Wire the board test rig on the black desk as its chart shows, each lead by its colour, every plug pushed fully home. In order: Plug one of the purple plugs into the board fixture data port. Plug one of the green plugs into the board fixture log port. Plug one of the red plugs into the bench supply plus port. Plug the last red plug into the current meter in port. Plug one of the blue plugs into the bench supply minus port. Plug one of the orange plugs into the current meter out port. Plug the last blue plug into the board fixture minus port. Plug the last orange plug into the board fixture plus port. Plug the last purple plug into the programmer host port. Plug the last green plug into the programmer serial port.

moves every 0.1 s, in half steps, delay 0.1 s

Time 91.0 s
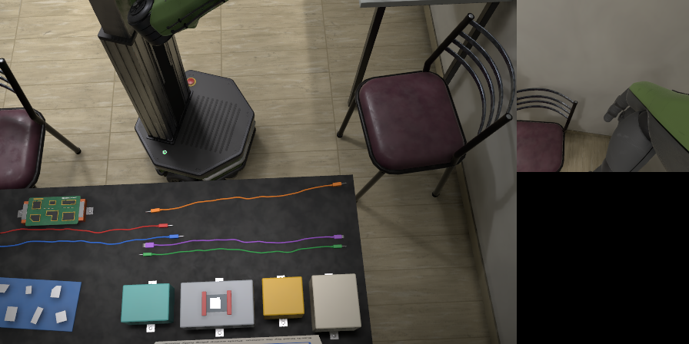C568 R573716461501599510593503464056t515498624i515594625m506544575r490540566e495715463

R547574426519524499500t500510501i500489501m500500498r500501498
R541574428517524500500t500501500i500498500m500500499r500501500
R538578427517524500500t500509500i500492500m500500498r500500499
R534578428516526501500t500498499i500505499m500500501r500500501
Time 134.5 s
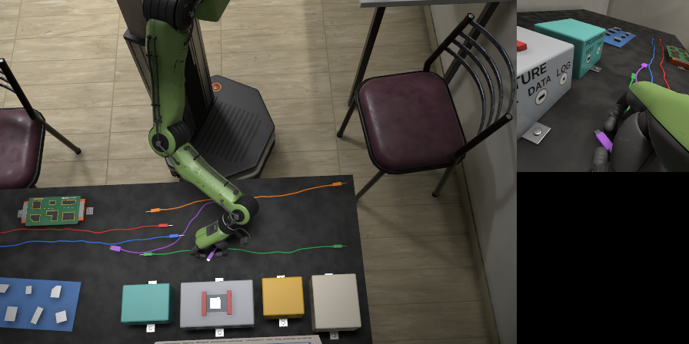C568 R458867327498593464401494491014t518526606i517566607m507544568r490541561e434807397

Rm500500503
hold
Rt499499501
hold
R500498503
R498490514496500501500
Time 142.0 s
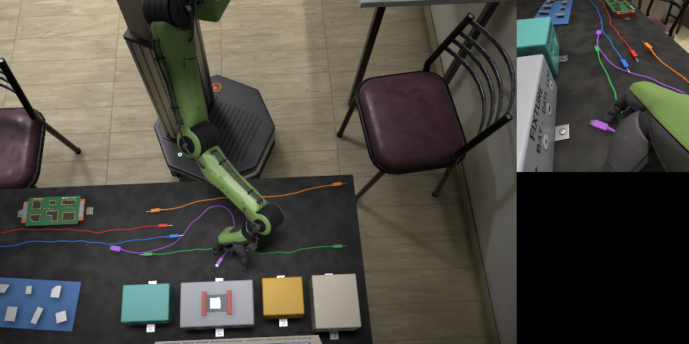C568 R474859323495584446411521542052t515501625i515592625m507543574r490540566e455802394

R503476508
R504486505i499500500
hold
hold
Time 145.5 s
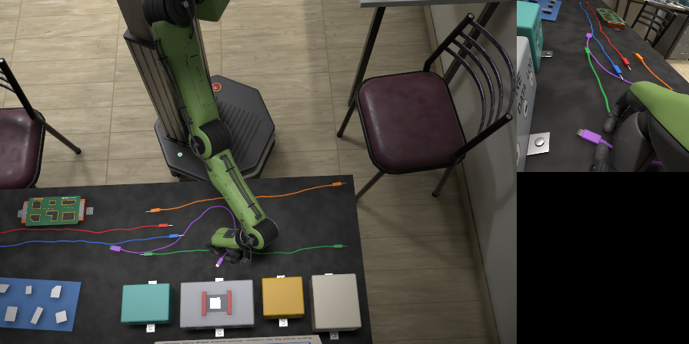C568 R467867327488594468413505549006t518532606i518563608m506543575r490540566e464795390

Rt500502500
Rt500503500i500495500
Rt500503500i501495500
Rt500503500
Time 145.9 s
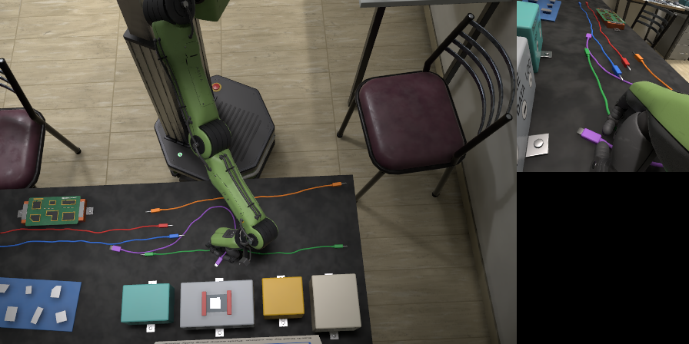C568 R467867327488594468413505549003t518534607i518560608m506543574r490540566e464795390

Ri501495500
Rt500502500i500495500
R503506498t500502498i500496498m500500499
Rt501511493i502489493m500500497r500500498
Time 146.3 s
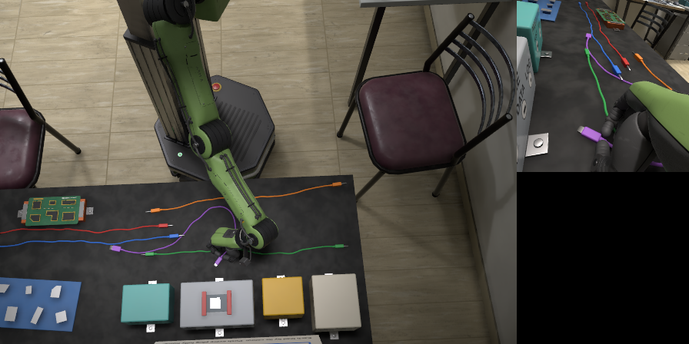C568 R467867327488594468413505549000t517536607i519557609m506543575r490540566e464795390

Rt503518488i504482488r500500497
R502504499t503520486i504480486m500500497
R502490499498500501500m500500497r500500497
R500474497501498504500m500500497r500500497
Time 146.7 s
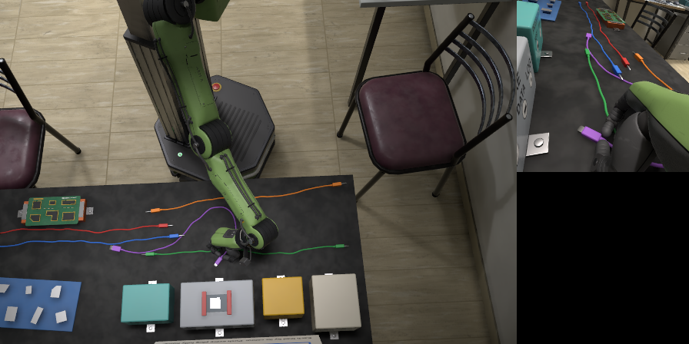C568 R467867327488594468413505549000t518536607i519557608m507543571r490541563e464795390

R495460494500492507500t502520487m500500497
R487454492501486509500t502517490i503483489m500500497r500501497
R479460488503476508500t501513493i502486492m500500497
R474468484506472508500t501507496i501493497m500500497r500501497
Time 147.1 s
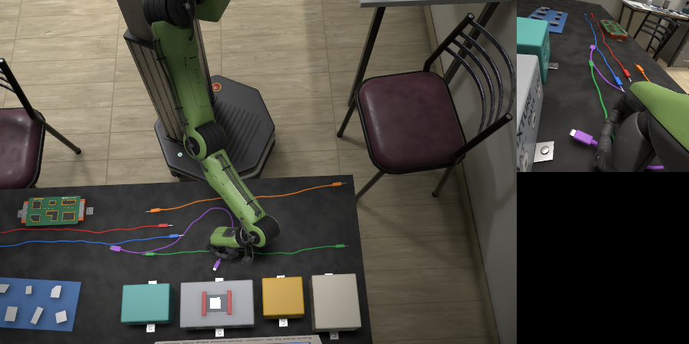C568 R466859326485594468409500542000t518541604i520551605m507543567r490541559e456798390

R475476483505476506500t501509495i501491496m500500497
R482480489502484506500t501512493i501489494m500501498r500501498
R491488494501492504500t502514491i502487492m500501498
R497496500t503517488i503485489m500501499r500501499
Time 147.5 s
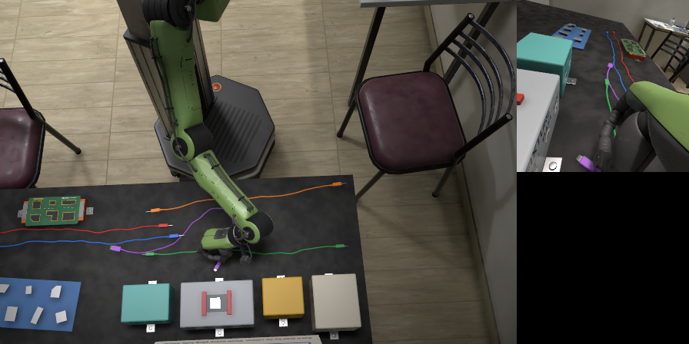C568 R461854323486594468404496528000t518541605i520550606m507544564r490542557e451799390

R500500500500500500500t503519487i503483488
Rt503517490i503485490m500501498r500501498
Rt502512492i502489493m500501497
R500492503497498502500t502508493i502494494m500500499r500499500
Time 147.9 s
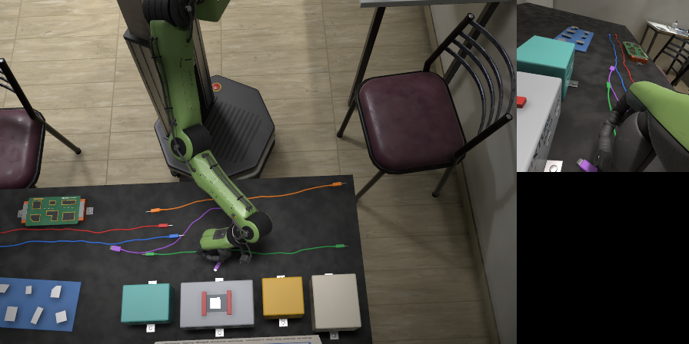C568 R461854323486594468404495527000t517541606i520550607m507545562r490543555e450799390

R498482507492494503500t501497498i500505499m500498506r500498505
R495488514485488503500t500488501i499516501m500498511r500497509
R491502521478480501500t499487500i498517502m500499511
R490512527480480500500t499488502r500499506
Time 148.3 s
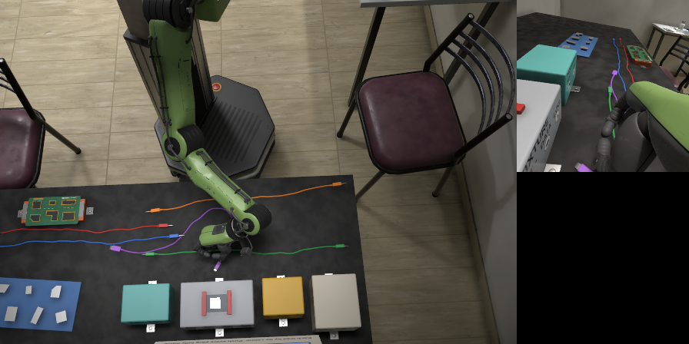C568 R460852324487591460402495522003t518534605i519560607m507543569r490541561e445801391

R492514523484482499500t500495501m500500504r500500504
R496510515492490499500i500501500
Ri500499500
Rt500501500
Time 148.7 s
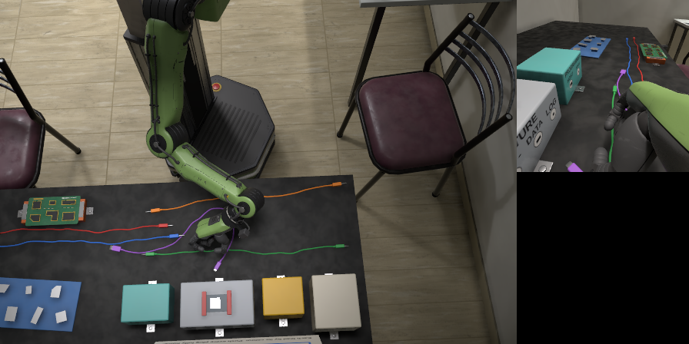C568 R459854328492586450401498511014t517526606i518568608m507543574r490540566e433805395

R500502500500500500500
hold
Rt500501500i500499500
B503500505
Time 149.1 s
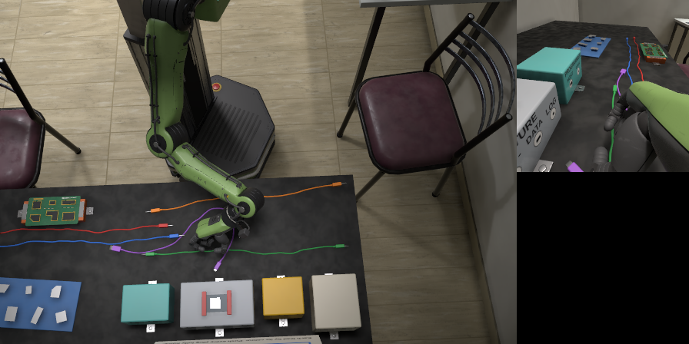C568 R459854328492586450401498511013t517527606i518567608m507543575r490540566e433805396

B509500516
R503500500 B518500530
R507500500 B526501543
B533501555
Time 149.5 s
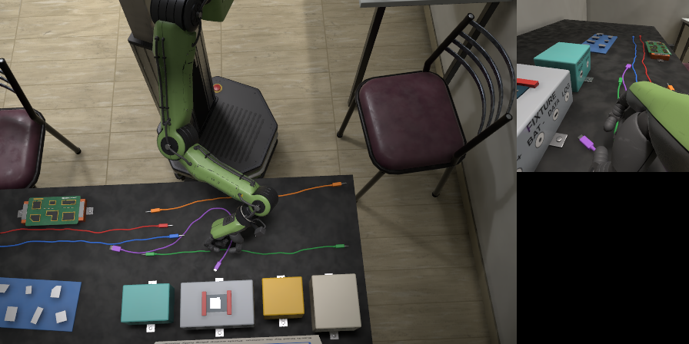C568 R474854328496586450400498505012t517528606i518566608m507543575r490540566e441805394

R506500501 B538502564
R501498502500500500500 B542502571
R502498503 B545503575
B545503576
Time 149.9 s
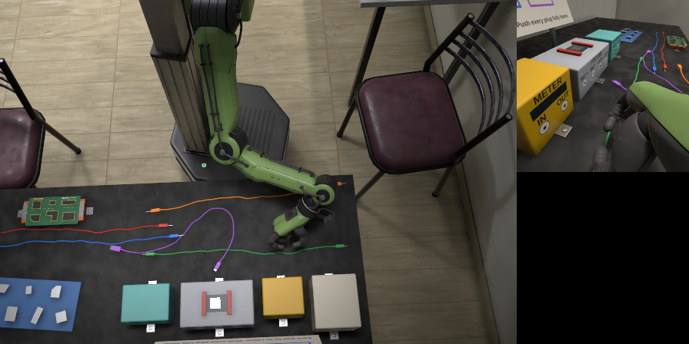C568 R523854332505587450401498486012t517528606i518566608m507543575r490540566e475805391

B543503574
B540503568
B535502560
B529501549
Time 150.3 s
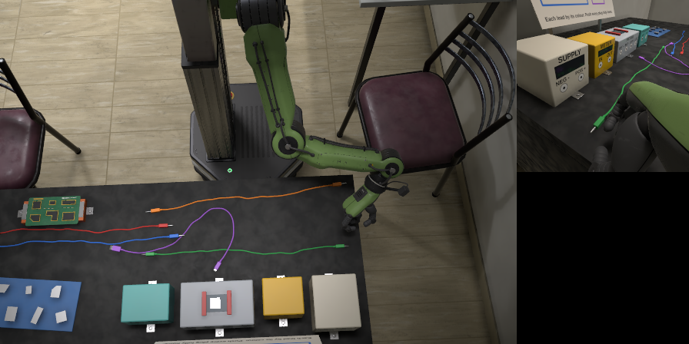C568 R574854347516587452406498465012t517528606i518566608m507543575r490540566e516805395

B521501536
R496500498 B513501523
hold
R495500496 B501500495
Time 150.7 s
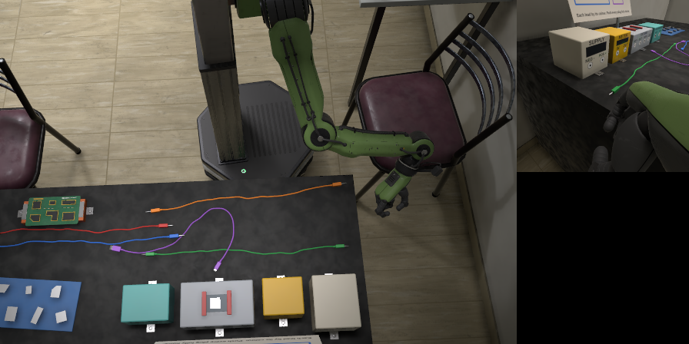C568 R594854357520587454410498457012t517528606i518566608m507543575r490540566e536805400

B499500482
R500500500500500500500 B500500470
R500500500 B500500459
B500500448
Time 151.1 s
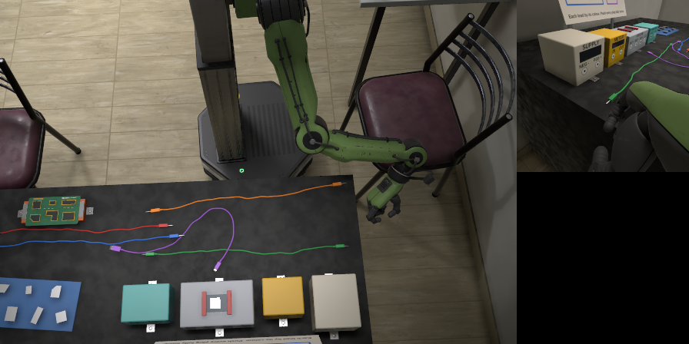C568 R585854350517586453407498463012t517528606i518566608m507543575r490540566e531805398

R497500500 B500500438
B500500430
B500500425
R500500500 B500500421
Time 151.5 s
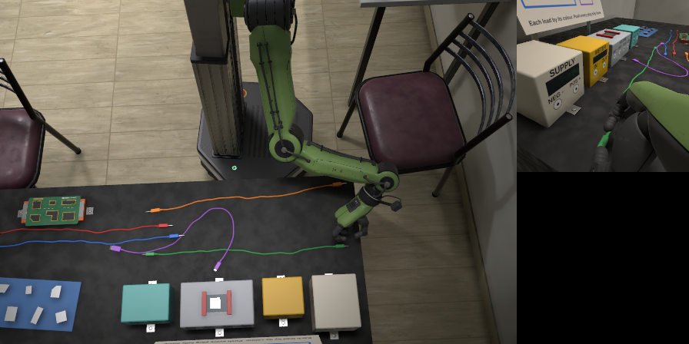C568 R557854335508586450402498480012t517528606i518566608m507543575r490540566e514805392

B500500419
B500500419
B500500420
B500500423
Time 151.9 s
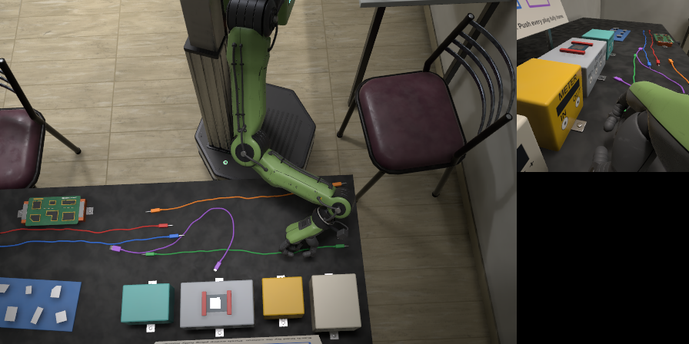C568 R518854323496586450400498504012t517528606i518566608m507543575r490540566e490805389

B500500429
B500500437
B501500446
B501500455
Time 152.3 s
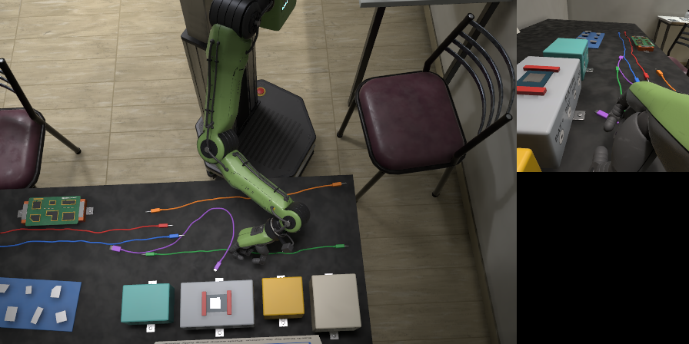C568 R483854321486586452403498523012t517528606i518566608m507543575r490540566e468805391

B500500466
R501498502 B500500478
R501498502 B500500490
R503498500
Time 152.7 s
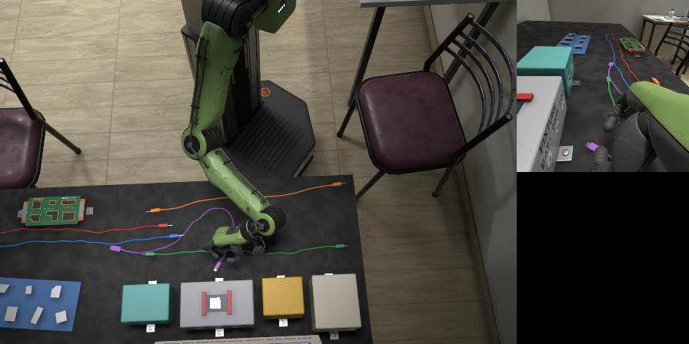C568 R468854322482586453405498532012t517528606i518566608m507543575r490540566e457805394

hold
hold
hold
R504504512500508500500
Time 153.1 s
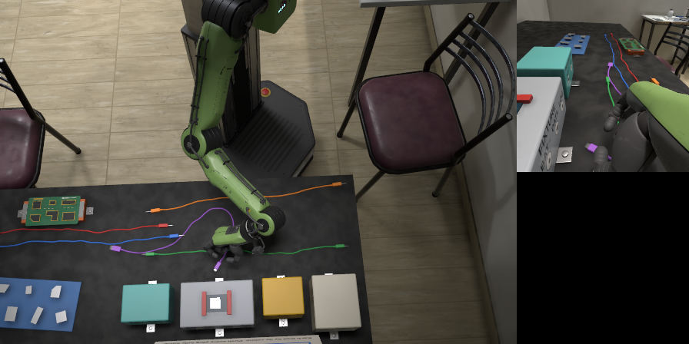C568 R468854322482586453405498532012t517528606i518566608m507543575r490540566e457805394

R508508524500516500500
R511514532499524498500
R511518532499528498500
R509522523502524499500
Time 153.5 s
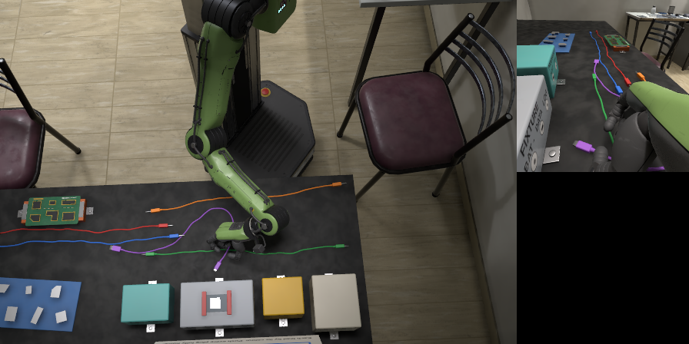C568 R470856327477586455410499544012t517528606i518566608m507543575r490540566e460806395

R504520509504518499500
R502512503
hold
R498500501
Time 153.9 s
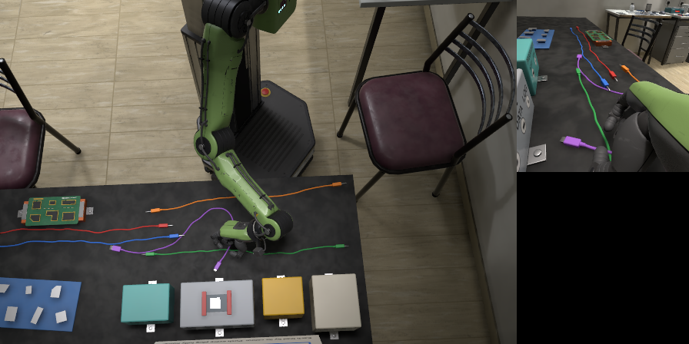C568 R470859329473587460415498553012t517528606i518566608m507543575r490540566e465808394

hold
hold
hold
R492502489
R485506479502498499500
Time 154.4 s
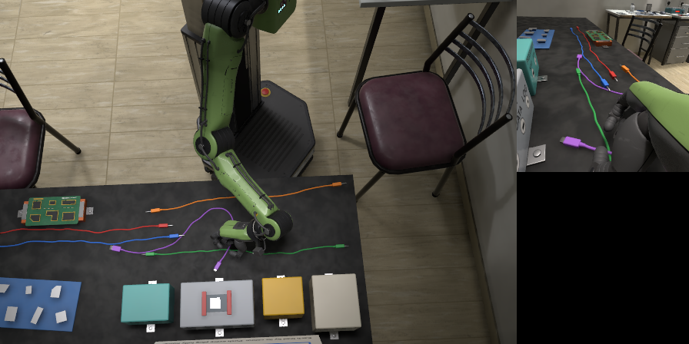C568 R470860330473587460415498553012t517528606i518566608m507543575r490540566e465808394

R480514473502496499500
R482520476500494497500
R487524482500496497500
R494524492502496496500
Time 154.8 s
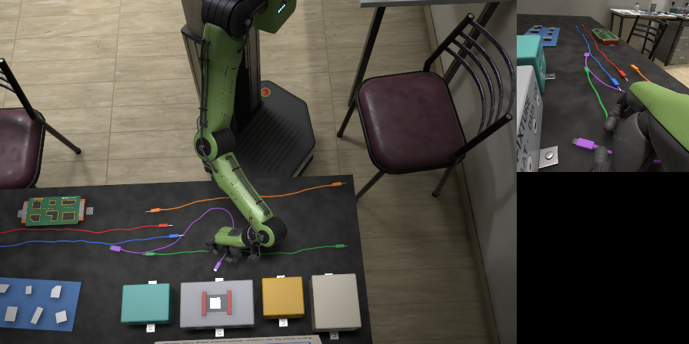C568 R467862325474588460414498551012t517528606i518566608m507543575r490540566e466806392

R499522498
R500516500
R502508499499500498500
hold
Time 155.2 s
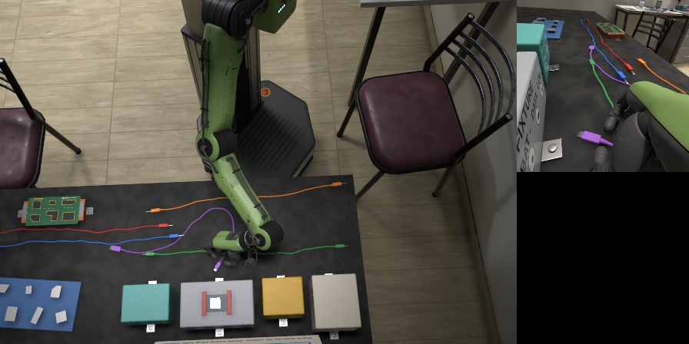C568 R466867324477589460413500549012t517528606i518566608m507543575r490540566e467806392

hold
hold
R500502500t500504500i500495500
R498504501
R498506501i501495500
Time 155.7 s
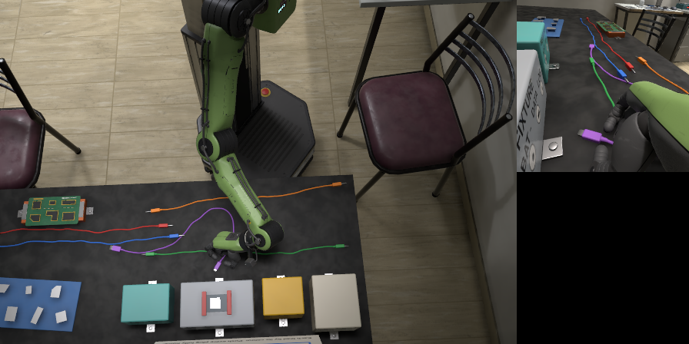C568 R466867323477589460413500549009t518530606i518564608m507543575r490540566e467806392

Rt500502500i501495500
hold
Rt499502501i500496501
Rt499503501i500496501
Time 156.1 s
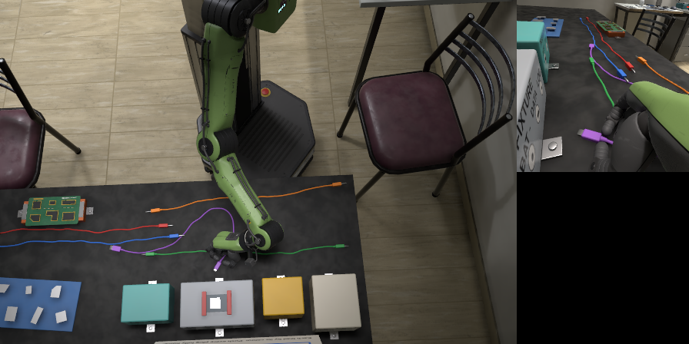C568 R466867324477589460413500549003t518533606i519558607m507543575r490540566e467806392

Rt499503501i500496501
Rt499504500i500495500
Rt499501499i500498499
Rt500506496i501493496m500500498r500500498
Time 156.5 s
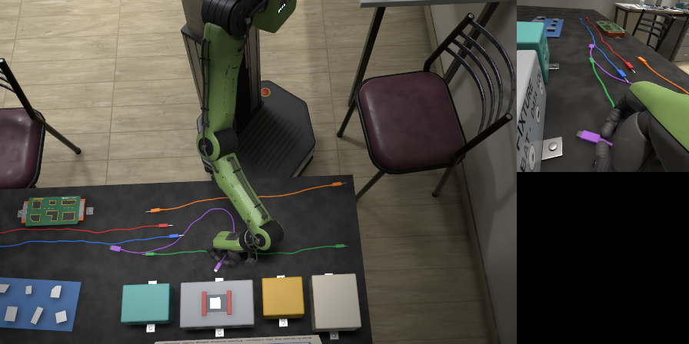C568 R466867324477589460413500550000t518534607i519555609m507543575r490540566e467806392

Rt501512493i503489492m500500497r500500497
Rt501514492i503487492m500500497r500500497
Rt501515492m500500497r500500497
Rm500500497r500500497
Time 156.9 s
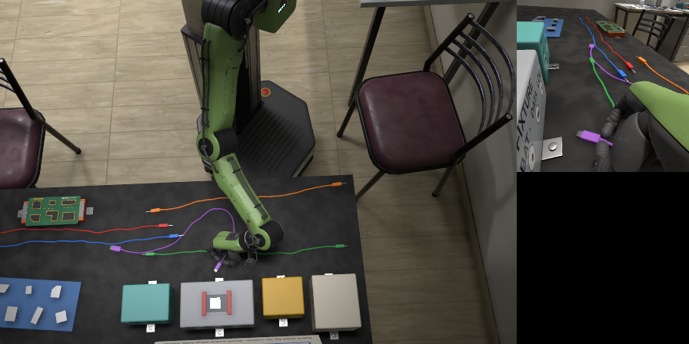C568 R466867324477589460413500549000t518534606i519555608m507543572r490540563e467806392

Rm500500497r500500497
hold
Ri503486492m500500497r500501497
R500504500
Rm500500497r500501498
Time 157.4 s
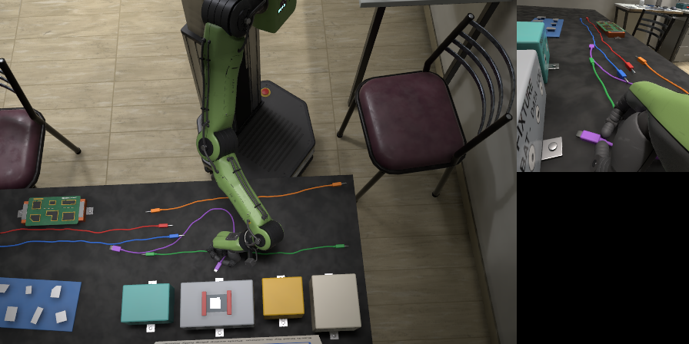C568 R466867324477589460413500549000t518534606i519555608m507543568r490541559e467806392

R500502500
Rm500501498r500501498
hold
hold
R500498500m500501499r500501500
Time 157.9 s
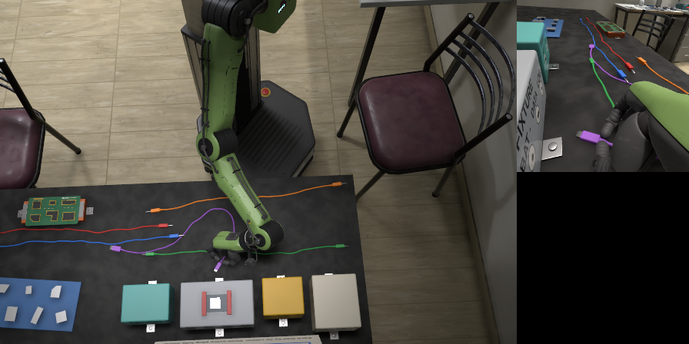C568 R466867324477589460413500549000t518534607i519555608m507544564r490542556e467806392

R500486500e500482500
R498466501t501513493i503488492e500464500
R498450501t501508495i502492494m500500499e500452500
R500446503t501506496i502493495e497452500
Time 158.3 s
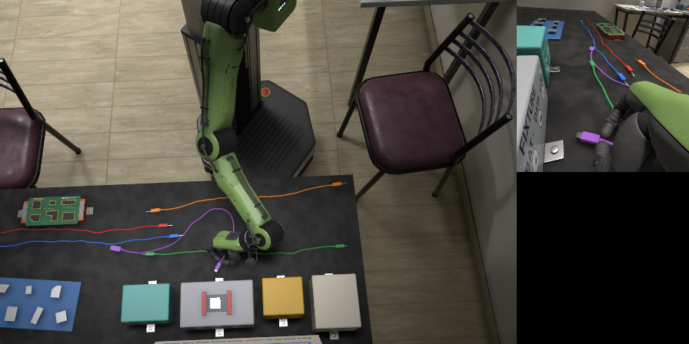C568 R466864323477589460413500549001t518534607i518555609m507545563r490543556e467803392

R498448501e499452498
R497460500t500507497e502454499
R497476500e503468500
hold
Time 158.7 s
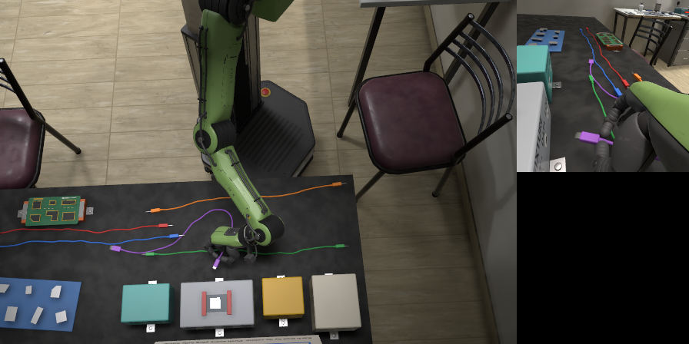C568 R466853323477589460413500549001t518534606i520555609m507545562r490543556e467793392

hold
hold
hold
hold
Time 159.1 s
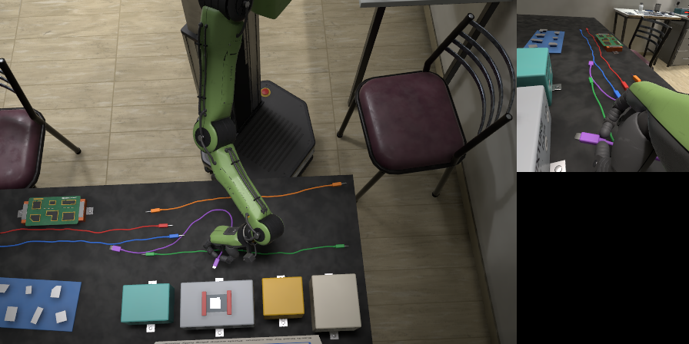C568 R466853324477589460413500549001t517534607i520555609m507545562r490543556e467791392

R496500501498494501500
R488504504500486503500
R479508508501476504500
R477506509499470506500
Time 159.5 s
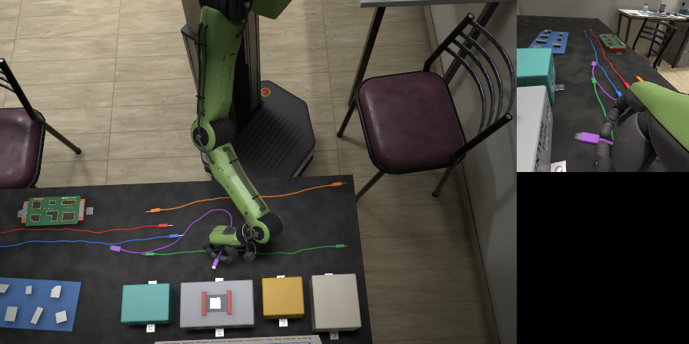C568 R465853324478588459411499545001t517534607i520555609m507545562r490543556e464792394

R480506510499468506500
R482506506501466504500t502507497
R482510493502466503500
R487514482503468500500
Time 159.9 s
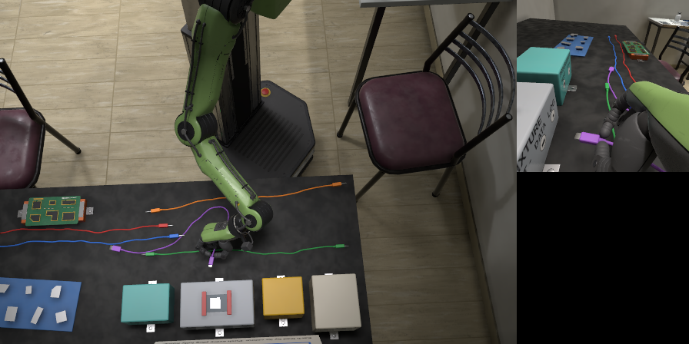C568 R460854325485588455403496524001t518534607i520555609m507545562r490543556e453793399

R492514476502478499500
R497510475502490499500
R501506484502496499500
hold
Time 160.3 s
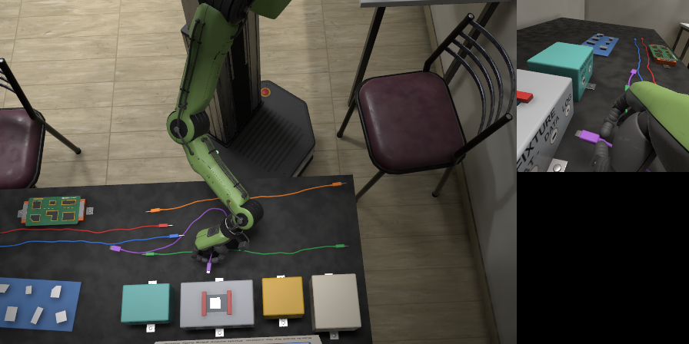C568 R458857321493589455400496508001t519534607i520555608m507545562r490543556e450792399

hold
hold
hold
R498506497499494498500
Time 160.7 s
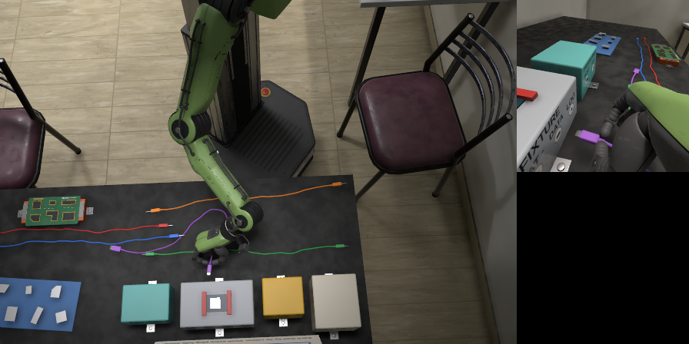C568 R459857320494589455400497507001t519534607i520555608m507545562r490543556e450792399

R497512492499488498500
R498510487498486497500
R500504480498486497500
R502502479499490498500
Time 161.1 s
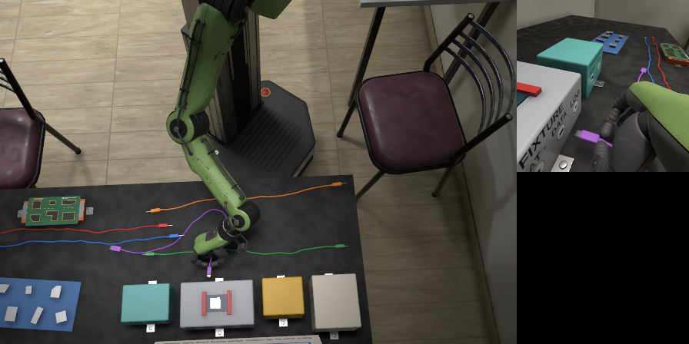C568 R458859318499589454400498500001t519534607i520555608m507545562r490543556e449791399

R501500482
hold
hold
hold
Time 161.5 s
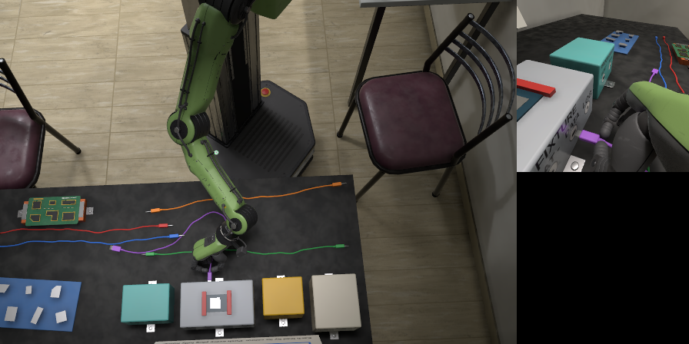C568 R459859315501589454400499496001t519534607i520555608m507545562r490543556e450791398

R500500500
R500500500500500500500
hold
R501502502
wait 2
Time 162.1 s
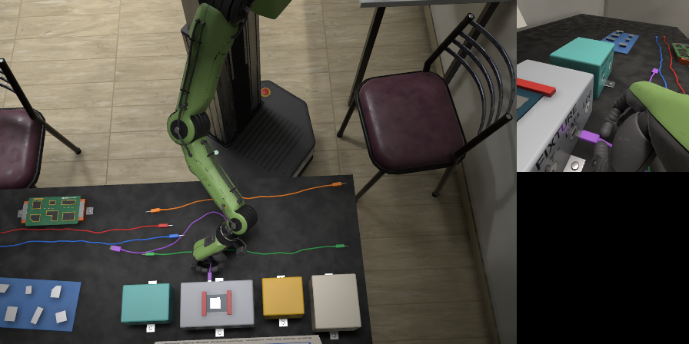C568 R459859315501589454400499496001t519534607i520555608m507545562r490543556e450791398

hold
R500500497
R501500494
R500498493500500500500
R501498494
